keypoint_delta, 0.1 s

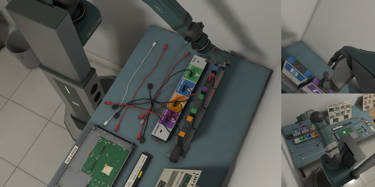R 238 1204 727, 5 100 4, 90 -3 -43, 12, tips 17 28 106, 18 65 108, 6 44 75. Base. Camera 1431, -7 89 45, 100 7 0

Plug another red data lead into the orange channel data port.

R487522479493500508499501501t500500500i500500500m500500500 B500500500
